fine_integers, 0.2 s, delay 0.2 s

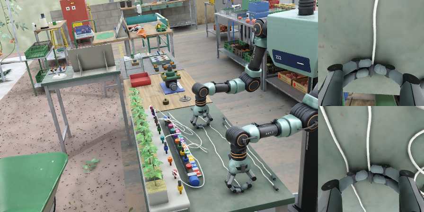R 422 -340 0, -1 -8 -100, 98 -18 0, 8, tips 0 -16 130, 12 7 130, -12 12 131. L 548 218 0, 2 9 -100, -98 18 0, 8, tips 0 15 130, 12 -7 131, -12 -12 131. Base. Camera 1129 1082 843, -29 -87 -40, -92 36 -12
42163,-34027,-7,23688,19798,-926,807,0,-1560,12960,1152,700,13037,-1151,1214,13079,54777,21820,23,-19646,23570,855,793,0,1539,12983,1151,-701,13050,-1152,-1227,13092,0,0,0

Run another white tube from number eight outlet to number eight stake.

42104,-34031,-139,23671,19823,-962,0,0,-144,12114,1151,-363,12387,-1151,165,12429,54723,21824,-97,-19641,23577,891,0,0,-815,11317,1151,1000,11861,-1151,621,11892,-4,-3,1
